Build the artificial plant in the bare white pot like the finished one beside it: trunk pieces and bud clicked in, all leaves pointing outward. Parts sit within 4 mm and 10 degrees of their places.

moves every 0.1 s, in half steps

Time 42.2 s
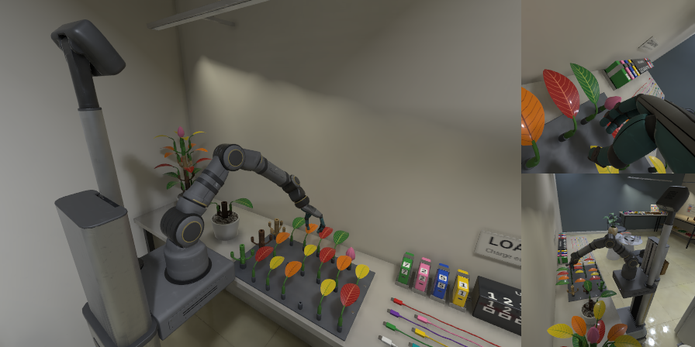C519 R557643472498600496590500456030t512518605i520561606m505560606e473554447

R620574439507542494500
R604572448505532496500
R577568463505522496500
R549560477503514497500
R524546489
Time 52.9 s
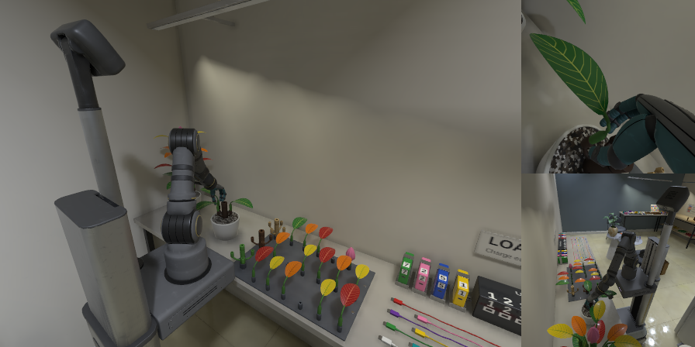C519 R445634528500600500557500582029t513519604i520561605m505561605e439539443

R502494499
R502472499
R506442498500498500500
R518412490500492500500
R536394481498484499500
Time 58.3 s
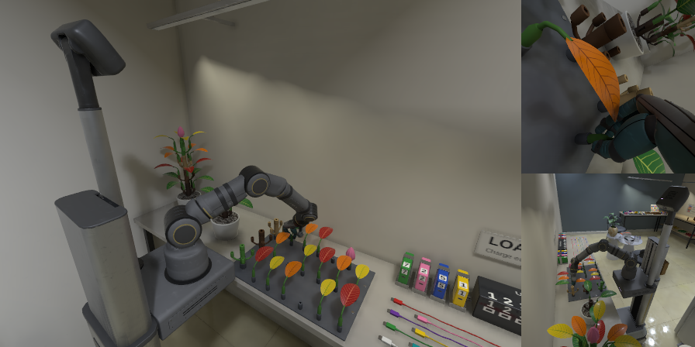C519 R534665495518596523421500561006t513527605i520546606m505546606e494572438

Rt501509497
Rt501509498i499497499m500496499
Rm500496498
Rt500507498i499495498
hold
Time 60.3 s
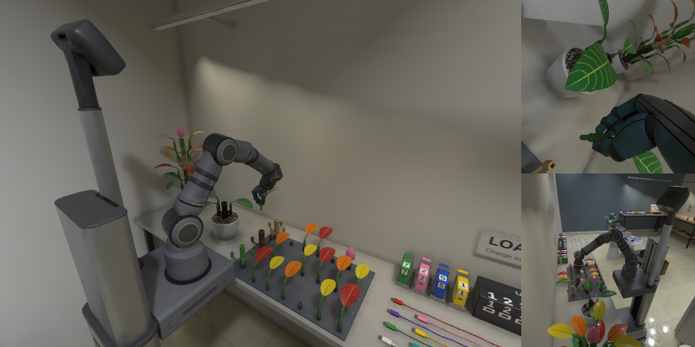C519 R496628514518596523421500561004t513529604i520547605m505545605e469544436

R351468574
R354472571
R361476566
R375482558
R394490550
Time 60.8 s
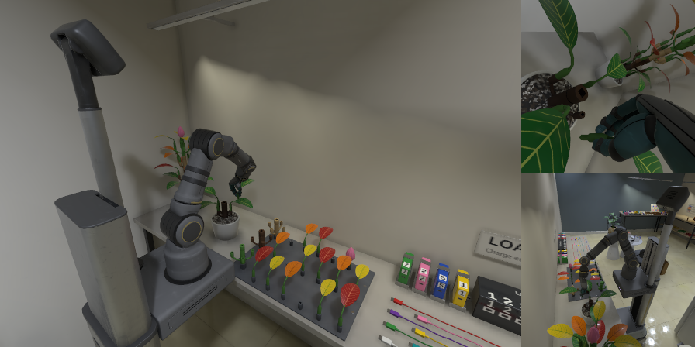C519 R468623527518596523421500561004t513529604i520547605m505545605e459540438

R419500537
R447512524
R472516512
hold
R498506501
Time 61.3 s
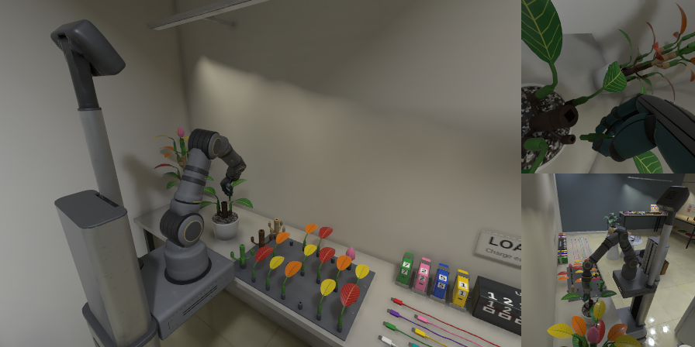C519 R459625531518596523421500561004t513529604i520547605m505545605e456541440

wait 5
R504500499
hold
hold
hold
R504502501500496500500
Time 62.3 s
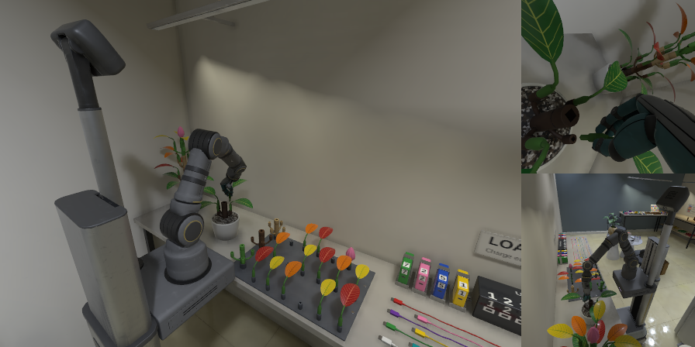C519 R459625530518596523421500561004t513529604i520547605m505545605e457541440

R505508503500492500500
R505516503500492500500
R502522501
R502524501
R500522500
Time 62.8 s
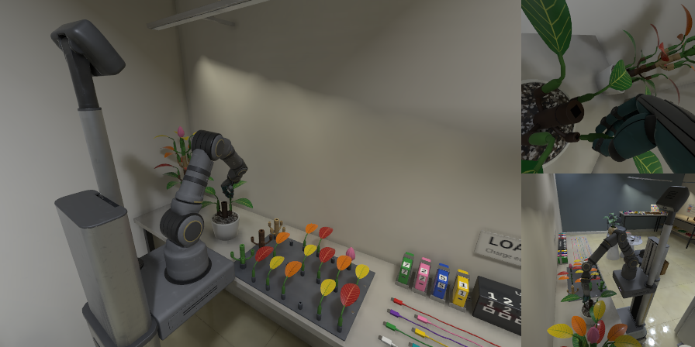C519 R460628531517596524418500558004t513529604i520547605m505545605e458542442

R500516500
hold
hold
Rt502508498
hold
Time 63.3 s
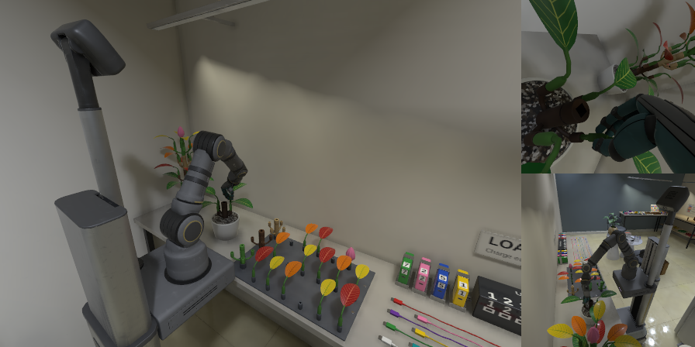C519 R460630531517596524418500558004t514529604i520547605m505545605e459543443

hold
R502494499
R502490499
R502486499
R502484499
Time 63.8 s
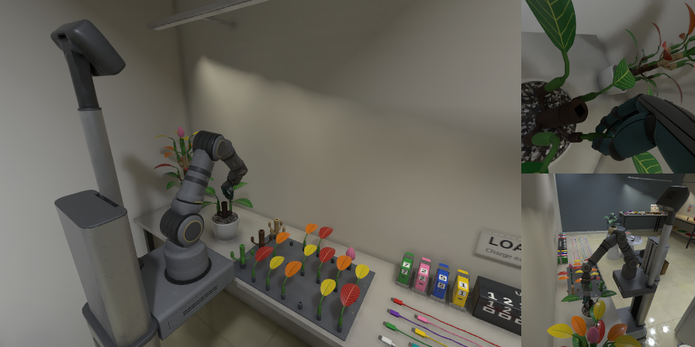C519 R460629531517596524418500558004t514530604i520547605m505545605e459543442

hold
hold
hold
hold
R500498500500490500500t500507498i499496499m500497499
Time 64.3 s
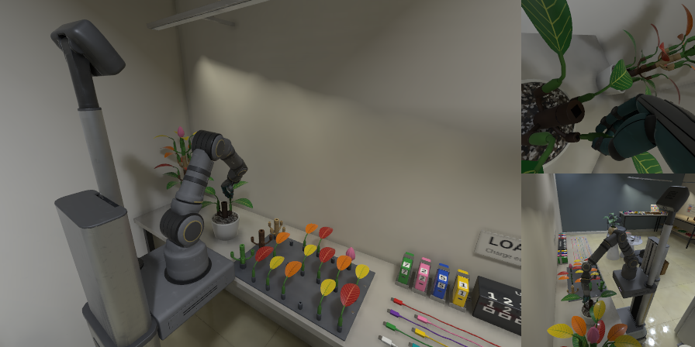C519 R460628531517596524418500558004t515530604i520547605m505545605e458542442

R500498500500480500500
R502500499500480500500
R502504499
R502510499
R499516498
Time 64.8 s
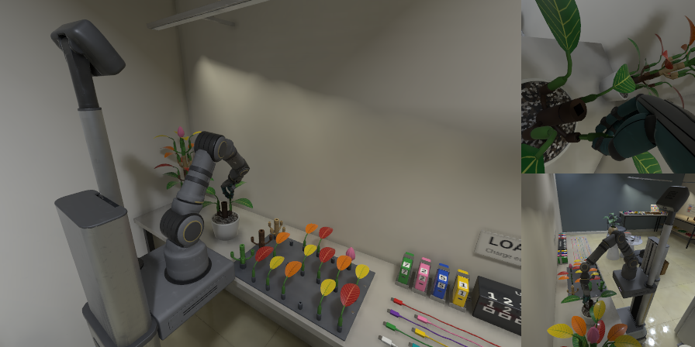C519 R460629531515596525413500550004t514530604i521547606m506546606e460543443

R502514499
hold
R502504499
hold
hold
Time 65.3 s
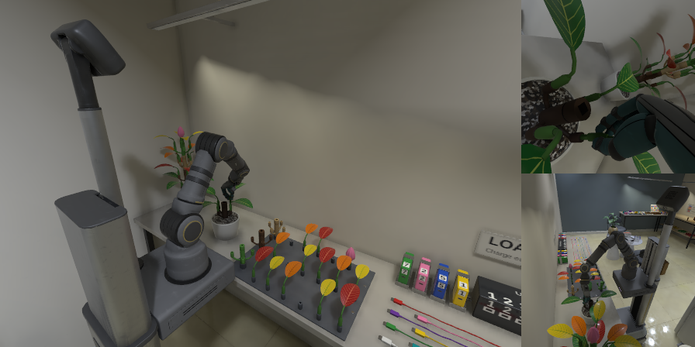C519 R459630531515596525413500550004t514530604i521547606m506546606e461544444

hold
R501506498
R499514498
R499520498
R499520498
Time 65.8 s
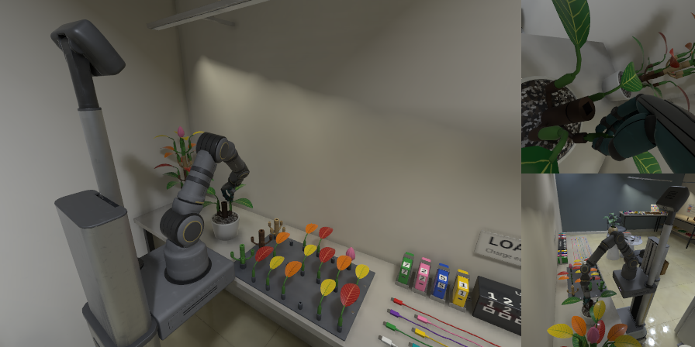C519 R459633531515596525413500550004t514530604i520547606m506546606e461545444

Rt499506498
hold
hold
hold
Rt500505499i499497499
Rt500502500i500499500m500499500
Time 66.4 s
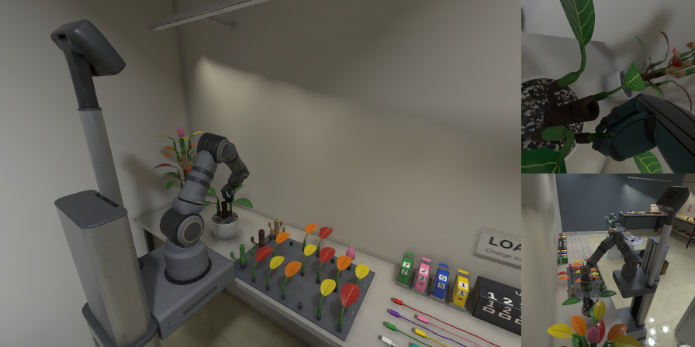C519 R459634531515596525413500550004t514529604i520547606m506546606e462545445

Rt500499500i500501500m500501500
R502500499t500499500i500501500m500502500
Rt500498500i500502500m500502500
Rt500498500i500503500m500503500
Rt500495500i500507500m500507500
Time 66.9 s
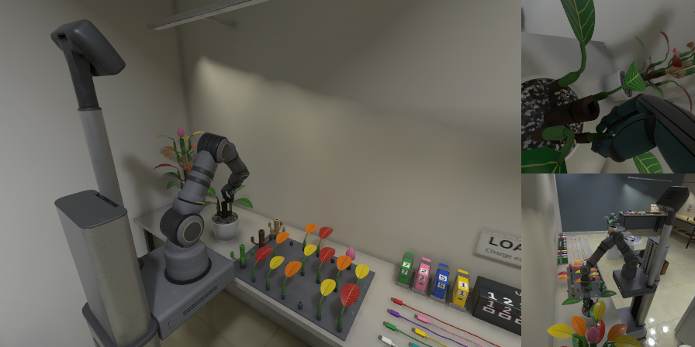C519 R459634531515596525413500550009t514527605i521549606m506548606e462545445

Rt500489500i500511500m500513500
Rt499491500
Rt499495500
Rm500502499
hold
hold
